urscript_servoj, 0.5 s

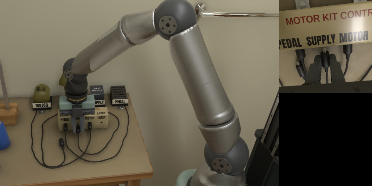R joints 36 25 0 108 0 47 54, 430 -286 39, 0 1 -100, -100 0 0, 14. Torso joints 404. Camera 425 537 701, -20 -82 -53, -98 19 8
servoj([0.6367, 0.4408, 0.0026, 1.8848, 0.0018, 0.8224, 0.9355])
rq_move(222)
set_torso([0.404])

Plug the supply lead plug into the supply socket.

servoj([0.6426, 0.4516, 0.0025, 1.8820, 0.0016, 0.8048, 0.9206])
rq_move(254)
